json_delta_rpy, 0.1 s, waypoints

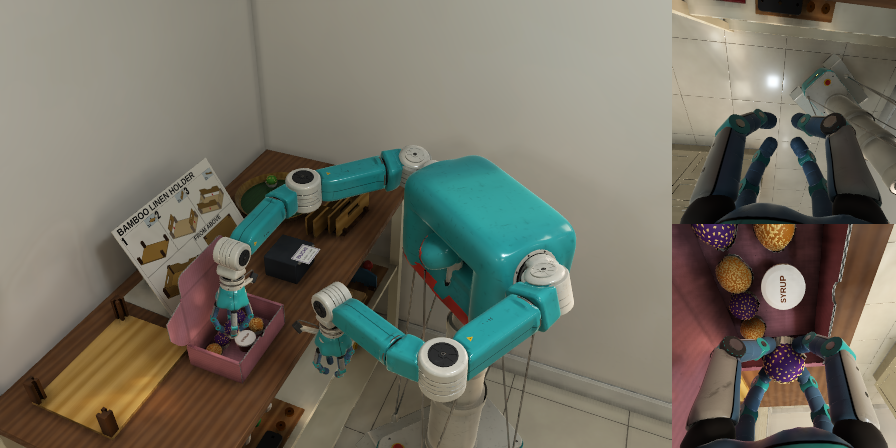R 641 -141 113, 16 13 -98, 16 97 16, 29, tips 0 -20 122, 20 0 122, 0 22 122, -21 0 122. L 458 75 98, 0 0 -100, 0 -100 0, 26, tips 0 20 123, 19 0 123, 0 -19 123, -19 0 123. Base. Camera 861 974 1261, -34 -73 -60, -90 43 -2

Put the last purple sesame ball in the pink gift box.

{"right": {"position": {"x": 3.5, "y": 8.6, "z": -44.1}, "rotation": {"roll": -0.5, "pitch": 0.0, "yaw": -0.3}, "grip": 0.12, "thumb": {"thumb_x": 0.0, "thumb_y": 2.1, "thumb_z": -1.0}, "index": {"index_x": -4.4, "index_y": 0.0, "index_z": -1.7}, "middle": {"middle_x": 0.0, "middle_y": -4.6, "middle_z": -1.7}, "ring": {"ring_x": 3.4, "ring_y": 0.0, "ring_z": -1.9}}, "left": {"position": {"x": 0.4, "y": 0.1, "z": -0.3}, "grip": 0.21, "thumb": {"thumb_x": 0.0, "thumb_y": 0.1, "thumb_z": 0.6}, "index": {"index_x": 0.8, "index_y": 0.0, "index_z": 0.1}, "middle": {"middle_x": 0.0, "middle_y": -0.8, "middle_z": 0.2}, "ring": {"ring_x": -0.7, "ring_y": 0.0, "ring_z": 0.1}}, "base": {"forward": 0.8, "left": -0.1, "turn_left": 0.1}}
